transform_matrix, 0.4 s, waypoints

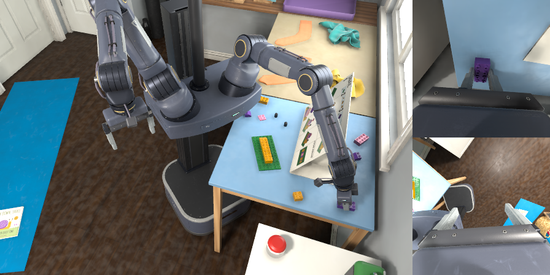R 300 -401 1182, 0 0 -100, 0 -100 0, 110. L 685 242 782, 25 24 -94, -70 72 0, 31. Base. Camera 956 -507 1886, -58 31 -75, 50 86 -3
right matrix: 1.000 0.000 -0.002 0.300 0.000 -1.000 0.000 -0.401 -0.002 0.000 -1.000 1.182; gripper: 0.110
left matrix: -0.675 -0.695 0.248 0.685 -0.653 0.719 0.238 0.242 -0.344 -0.002 -0.939 0.782; gripper: 0.031
base: 0.000 0.000 0.000

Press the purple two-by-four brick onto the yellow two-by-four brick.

right matrix: 1.000 0.000 -0.001 0.300 0.000 -1.000 0.000 -0.401 -0.001 0.000 -1.000 1.182
left matrix: -0.675 -0.695 0.247 0.685 -0.653 0.719 0.238 0.241 -0.343 -0.001 -0.939 0.794; gripper: 0.000
